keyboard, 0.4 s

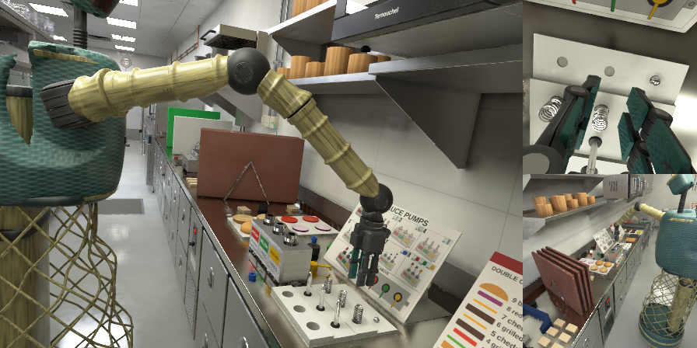R 334 435 894, -1 100 1, 26 1 -96, 32. Base. Camera 544, 2 19 98, 99 -11 0

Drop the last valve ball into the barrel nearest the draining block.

> d37 f56 s53
